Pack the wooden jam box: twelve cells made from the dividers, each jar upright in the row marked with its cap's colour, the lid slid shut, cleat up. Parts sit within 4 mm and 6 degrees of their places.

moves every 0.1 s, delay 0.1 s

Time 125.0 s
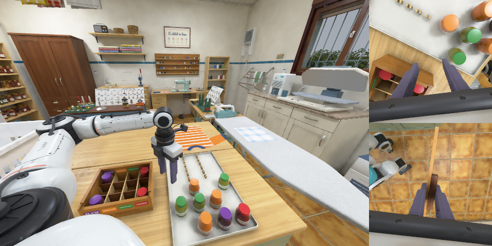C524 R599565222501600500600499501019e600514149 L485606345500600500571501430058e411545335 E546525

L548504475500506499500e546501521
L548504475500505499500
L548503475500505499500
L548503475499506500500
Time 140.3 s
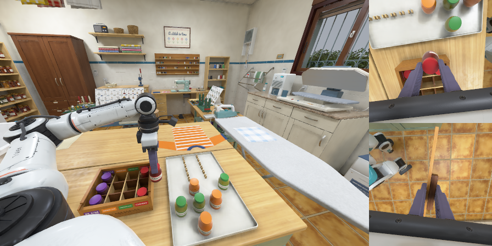C524 R599565222500600500600500501019e599514149 L466594349500600500518500402038e399543325 E546525

L463500511
L476500507
L489500504
L497499501e499503500
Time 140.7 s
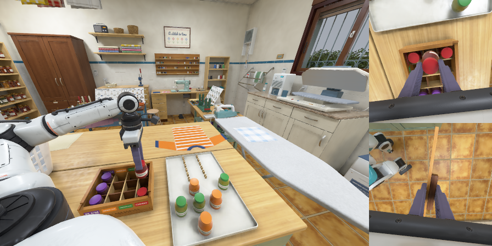C524 R599565222500600500600500501019e599514149 L452594353500600500519500402038e390543314 E546525

L500499500e500504501
hold
hold
L501508500
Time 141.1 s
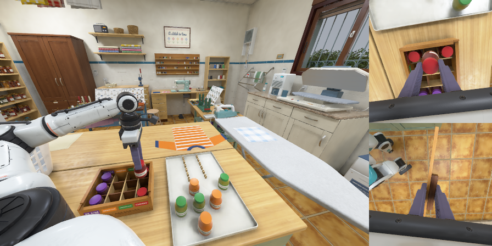C524 R599565222501600500600499501019e599514149 L452594353500600500519500402038e390544314 E546525

L501517500
L501524500
L502528500500500499500
L502525500
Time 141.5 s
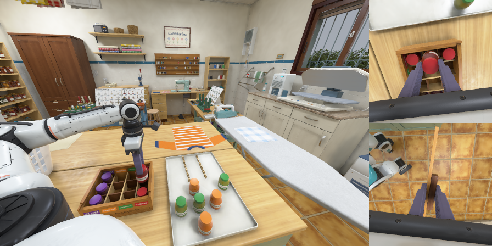C524 R599565222500600500600500501019e599514149 L452603353500600500519500402038e389543314 E546525

L501521500
L500523500
L500527500
L500522500
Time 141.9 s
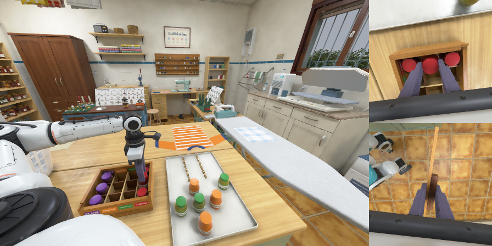C524 R599565222500600500600500501019e599514149 L453614353500600500519500402038e389543313 E546525

L500515500
L500507500
hold
L500500500
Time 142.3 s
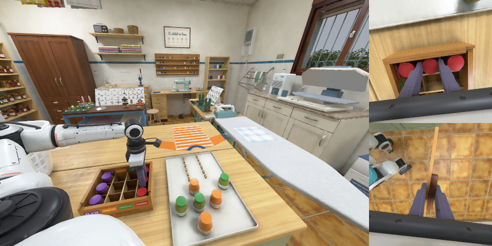C524 R599565222500600500600500501019e599514149 L453620353500600500519500402038e389542314 E546525

hold
L500500500500500500510
L500500500500500500506
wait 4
L500499499
L500493500
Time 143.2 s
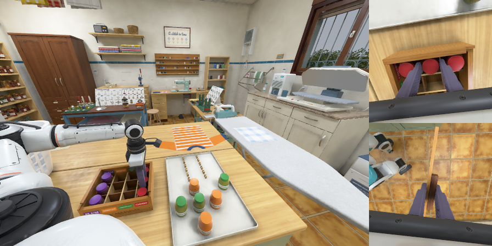C524 R599565222500600500600500501019e599514149 L453620353500600500519500402044e389542314 E546525

L499484500
L498470500500498500500e499503498
L501461499500496500514e501505501
L519470499500494500500
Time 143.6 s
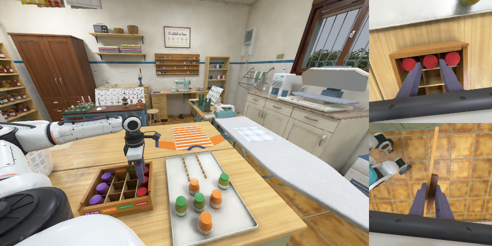C524 R599565222500600500600500501019e599514149 L452610353500600500521500402044e389543313 E546525

L539486499499491500500
L550498499499490501500
L551504499500491501500
L551506499500491500500
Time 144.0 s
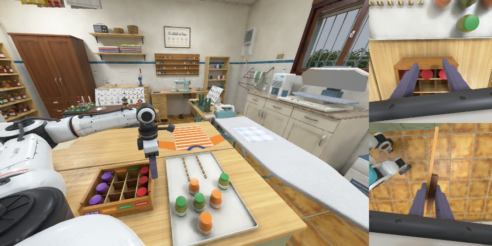C524 R599565222501600499600499501019e599514149 L469604352499600500533500406058e397544324 E546525

L552506499500491499500
L552506499500492499500
L551507498500492499500
L550506498500492499500
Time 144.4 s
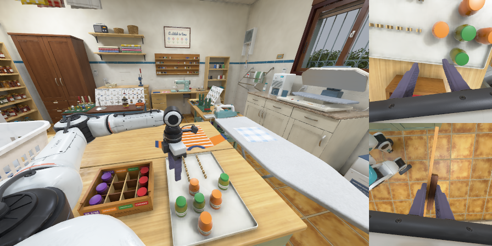C524 R599565222501600500600499501019e599514149 L492607352499600500545500411058e416546337 E546525

L546505499501492499500e541501516
L534504499501494499500e531499510
L521502500500496500500
L510501500
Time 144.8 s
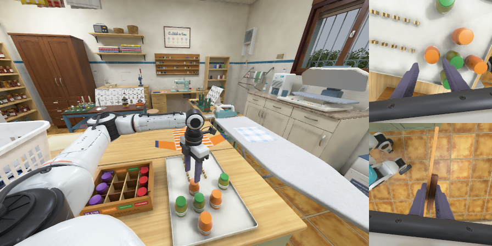C524 R599565222500600500600500501019e599514149 L509609351500600500554500416058e433547345 E546525

hold
hold
hold
hold
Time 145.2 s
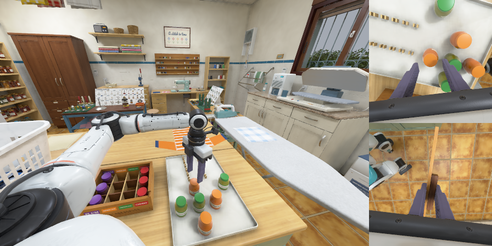C524 R599565222501600500600500501019e599514149 L511609351500600500555500416058e436547345 E546525

L500505500
L500511500
L500519500
L500523500
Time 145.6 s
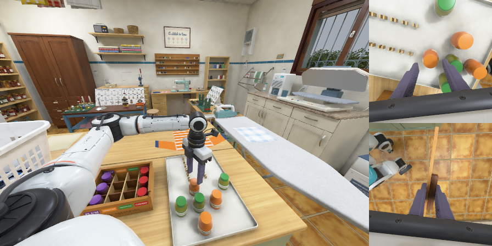C524 R599565222500600500600500501019e599514149 L511613351500600500555500416058e436548345 E546525

L500520500501500499500
L500514500
L500507500
hold
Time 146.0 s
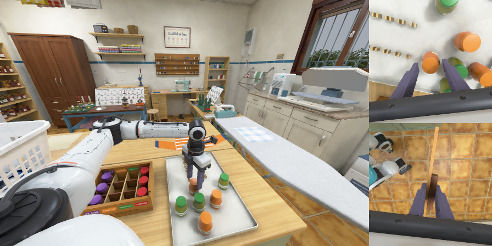C524 R599565222500600500600500501019e599514149 L511620351500600500555500416058e435550345 E546525

hold
L500500500500500500460
L500500500500500500460
L500500500500500500460
L500499500500500500460
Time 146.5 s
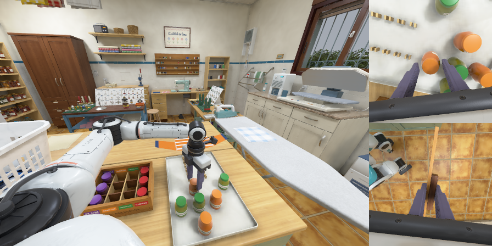C524 R599565222500600500600500501019e599514149 L511621351500600501555500416046e435551345 E546525

L500499500500500500461
hold
L500498500
L500492500
L500483500
L500469500
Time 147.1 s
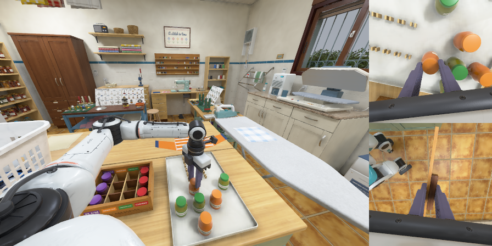C524 R599565222500600500600500501019e599514149 L511619351500600500555500416038e435550345 E546525

L499456500500498500500
L493452499500496500500e497483500
L485455499499495500500e491484497
L470469499499494500500e477491493
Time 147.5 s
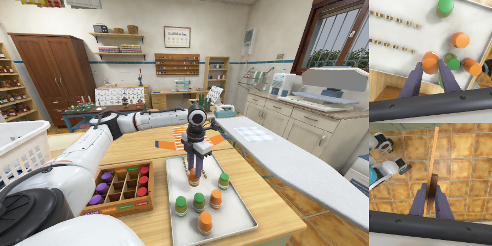C524 R599565222500600499600500501019e599515149 L509603351500600501557500418038e435546345 E546525

L456484498500493501500e462497487
L449494497500493500500
L447499497500494500500
L447501497499494501500
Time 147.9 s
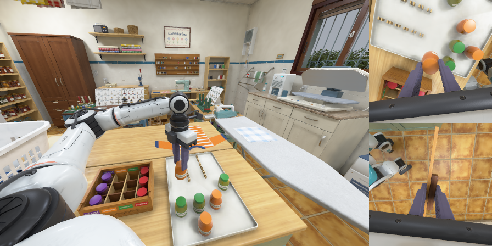C524 R599565222500600500600500501019e599515149 L493594350501600501565500424038e419543339 E546525

L448501498499494501500
L448500498500494501500
L447500497500494501500
L447500497499495501500e465504462
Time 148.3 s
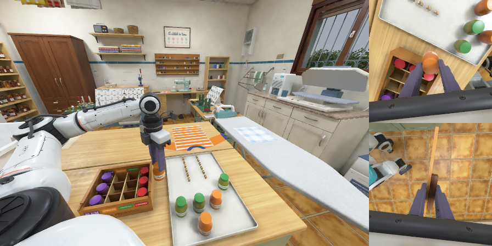C524 R599565222500600500600500501019e599515149 L470594350501600501572500430038e400544326 E546525

L447501497499495500500e469505460
L448501498500494500500e473505458
L448500498501494501500e477500459
L449500497500494501500e481489457
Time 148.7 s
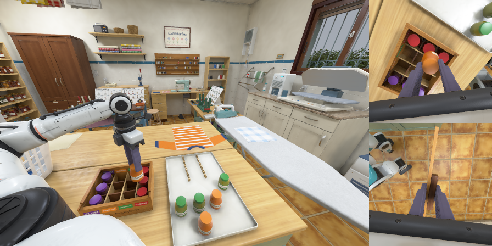C524 R599565222500600500600500501019e599514149 L446594348501600500577499437038e385545307 E546525

L453500498500495501500e485482460
L465500499500496501500e491491473
L478499499e495499484
L489499500500499500500
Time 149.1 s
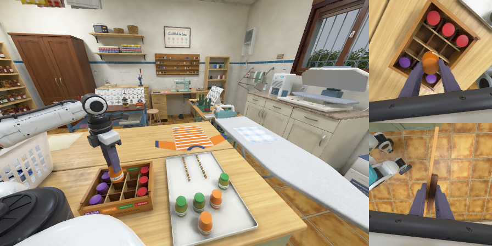C524 R599565222500600500600500501019e600514149 L427595348500600500582500443038e379541292 E546525

hold
hold
L501500500
hold
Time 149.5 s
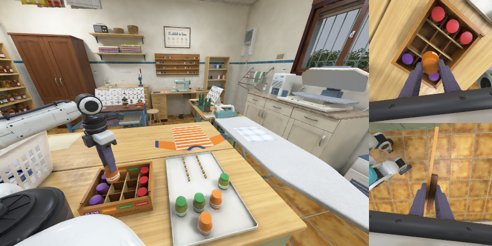C524 R599565222501600500600499501019e599514149 L424595348500600500582500443038e378541289 E546525

hold
L500508500
L501517500
L500524500
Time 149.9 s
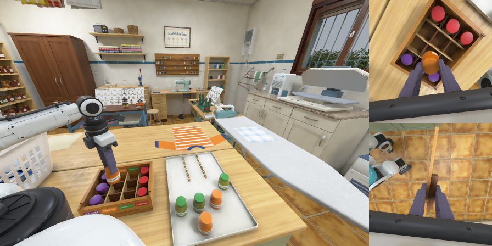C524 R599565222500600500600500501019e599514149 L424597348500600500582500443038e378541289 E546525

L500527499
L500525499
L500521500
L500523500e501503502
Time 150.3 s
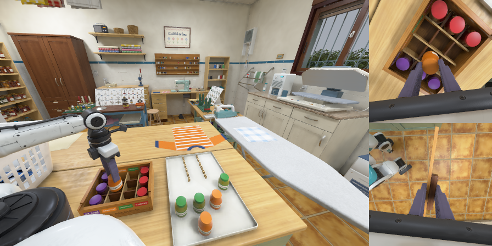C524 R599565222500600500600500501019e599514149 L424609348500600500582500443038e378540288 E546525

L500526500e500503501
L500522500e500502501
L500515500e500501501
L501508500
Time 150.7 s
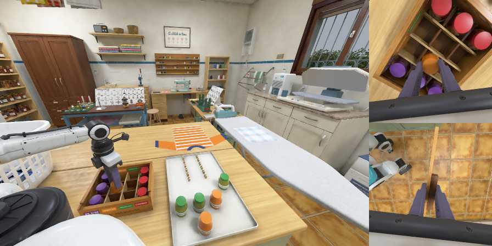C524 R599565222501600500600499501019e599514149 L424618348500600500582500443038e378541289 E546525

L500502500
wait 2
L500501500500500500510
L500501500500500500506
hold
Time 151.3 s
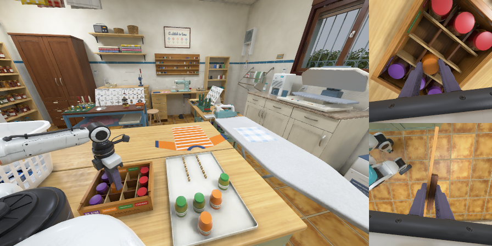C524 R599565222500600500600500501019e599514149 L424620348500600500582500443038e378541289 E546525

hold
hold
hold
L500495500
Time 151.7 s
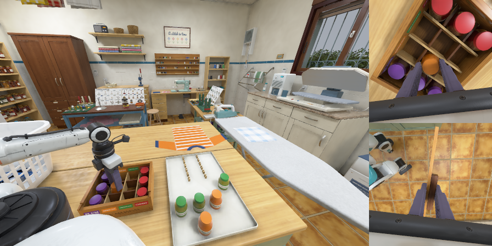C524 R599565222500600500600500501019e599514149 L424620348500600500582500443044e378541289 E546525

L500488500
L500476500500499500500
L501462499500497500500
L513463496500495500514e502500506
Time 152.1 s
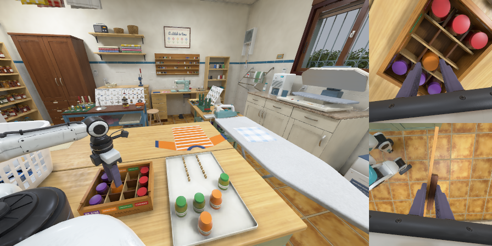C524 R599565222501600500600499501019e599514149 L424612348500600500583500444044e378541288 E546525

L533479492499493500500e505502519
L547494489499492500500e509501529
L552502488500492501500e512501535
L553505487500492500500e516503539
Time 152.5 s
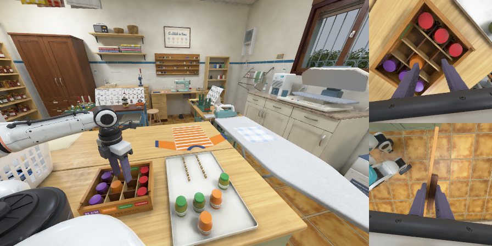C524 R599564222500600500600500501019e599514149 L439604344500600500589500454058e380540295 E546525

L552505487500493499500
L552505487500493499500
L552506487499493499500
L552505487499492499500
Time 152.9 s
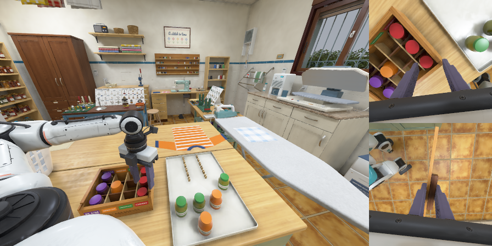C524 R599565222501600500600499501019e599514149 L462606338499600501593501464058e389542313 E546525

L552505487500492499500
L551505488500493499500
L550505488500493499500
L542504490500494499500
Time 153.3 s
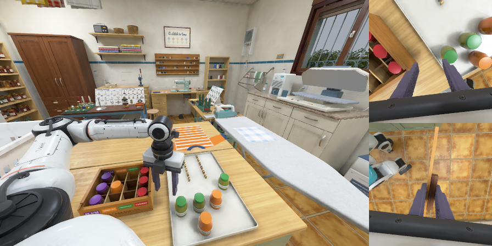C524 R599565222501600500600499501019e599514149 L485609332500600500597501474058e407545332 E546525

L529503493500496499500e530502516
L516501496500497499500
hold
hold
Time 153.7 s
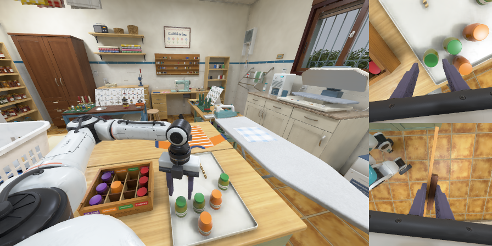C524 R599565222501600500600499501019e599514149 L496610329500600500598500480058e421547340 E546525

hold
L500505500
L500511500
L500519500
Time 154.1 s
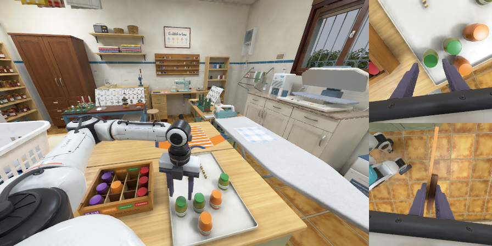C524 R599565222500600500600500501019e599515149 L496611329500600500598500480058e421548340 E546525

L500523500
L500520500500501500500
L500513500
L500506500
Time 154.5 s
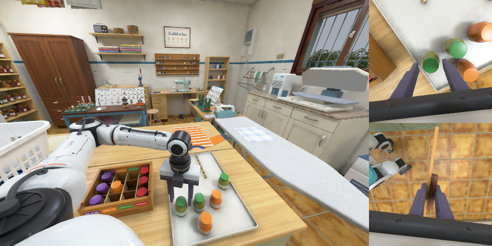C524 R599565222500600500600500501019e599515149 L496620329500600500598500479058e421550340 E546525

L500502500
hold
L500500500500500500460
L500500500500500500460
L500500500500500500460
hold
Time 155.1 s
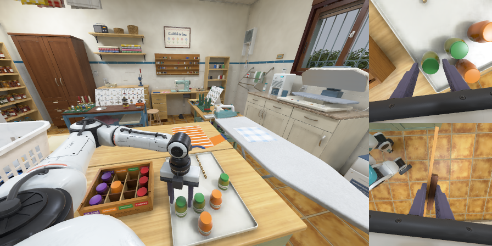C524 R599565222500600500600500501019e599515149 L496621329500600500598500479058e421550340 E546525

L500500500500500500460
L500500500500500500490
L500499500500500500490
L500493500500500500490
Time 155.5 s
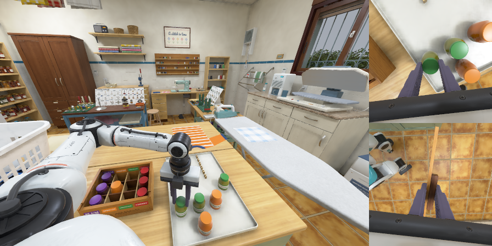C524 R599565222500600500600500501019e599515149 L496621329500600500598500479039e421550340 E546525

L500483500
L500469500500499500500
L499458500500498500500
L496453502500495500500
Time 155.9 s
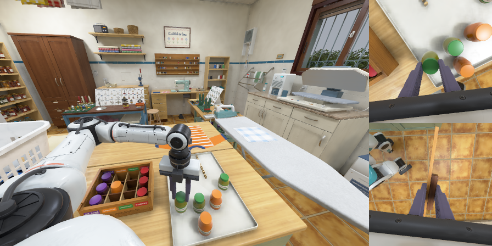C524 R599565222500600500600500501019e599515149 L496611329500600500598500480039e421549340 E546525

L489455504500493500500
L474468509500492500500
L460483514500491500500
L453494517499491501500
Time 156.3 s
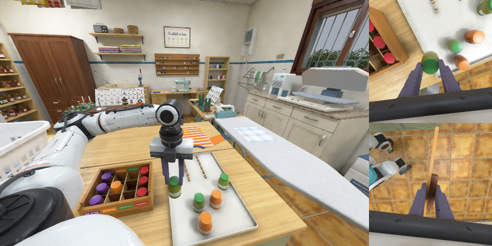C524 R599565222500600500600500501019e599515149 L488595332501600500600499491039e416544338 E546525

L451499517500492501500
L451501517500492501500
L452500517500492501500e465501465
L452500518500493500500e471503465
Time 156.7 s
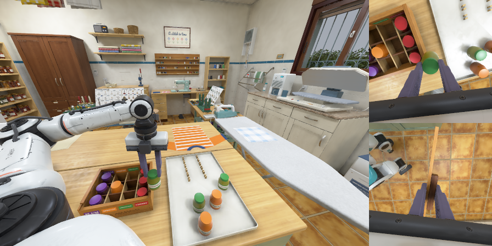C524 R599565222500600500600500501019e599515149 L467594340500600500600500503039e397543323 E546525

L452500518500493500500e475503466
L453501516501492501500
L457501515501493501500
L468500511500495501500
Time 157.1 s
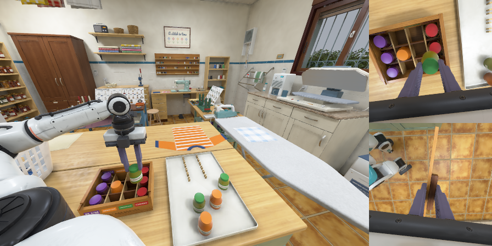C524 R599565222501600500600499501019e600514149 L446595347501600500599499515039e386544308 E546525

L480500508500497501500
L491500504
L497499501
hold
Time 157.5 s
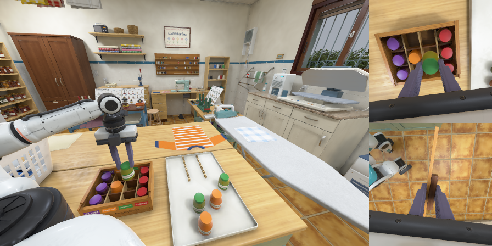C524 R599565222500600500600500501019e599514149 L438595350500600500598500518039e383543303 E546525

hold
L500508500
L500517500
L500525499
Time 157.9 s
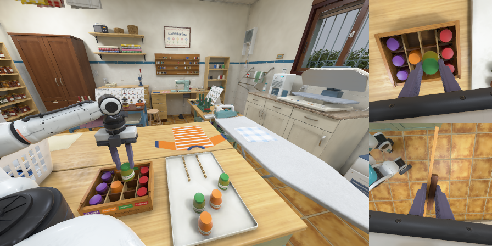C524 R599565222500600500600500501019e599514149 L438597350500600500598500518039e383543302 E546525

L501528500
L501525500e499503499
L500521500500499500500
L500523500
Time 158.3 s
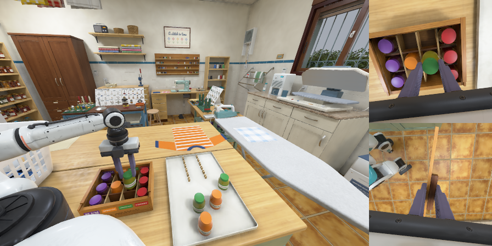C524 R599565222501600500600499501019e599515149 L439609350500600500598500518039e382543301 E546525

L499526499
L500522500
L500515500
L500507500
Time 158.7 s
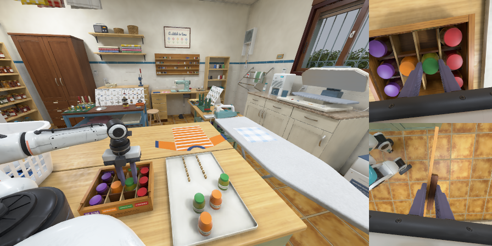C524 R599565222500600500600500501019e600515149 L439619350500600500598500519039e382543301 E546525

L500502500
L500500500
hold
L500500500500500500510
L500500500500500500506
hold
